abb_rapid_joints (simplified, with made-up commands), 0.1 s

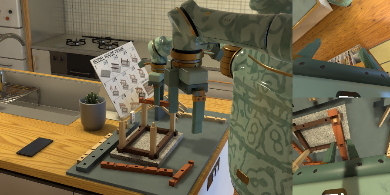R joints 94 120 -92 128 123 -108 -94, 200 -516 169, 1 0 -100, -69 -72 0, 32. L joints 136 29 -107 101 162 -108 100, 398 116 379, 0 0 -100, 0 100 0, 110. Torso joints 429. Base. Camera 771 872 732, -33 -88 -34, -94 35 1
T_ROB_R: MoveAbsJ [94.0,120.3,-92.1,128.1,123.1,-107.6,-94.3], v10, fine, tool0;
T_ROB_R: g_MoveTo 31.5;
T_ROB_L: MoveAbsJ [136.3,29.1,-107.4,100.6,161.8,-108.4,100.2], v10, fine, tool0;
T_ROB_L: g_MoveTo 110.0;
Set_torso [429.1];
Set_base [0.0,0.0,0.0];

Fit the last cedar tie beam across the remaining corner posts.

T_ROB_R: MoveAbsJ [92.0,119.8,-85.5,129.7,130.0,-112.5,-92.6], v300, fine, tool0;
T_ROB_L: MoveAbsJ [137.0,29.0,-107.4,100.2,162.6,-109.0,100.2], v30, fine, tool0;
Set_torso [424.5];
Set_base [0.2,0.0,0.0];
